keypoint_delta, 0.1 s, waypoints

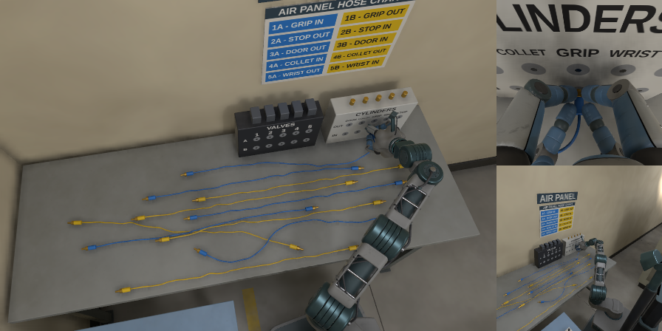R 457 1152 717, -15 68 72, 79 52 -33, 16, tips 0 -17 157, 17 0 158, 0 18 158, -18 0 158. Base. Camera 1226, 0 89 45, 100 -1 0

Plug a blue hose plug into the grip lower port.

R498501505512507495489491505i501500500m500480490r520500489 B500500500
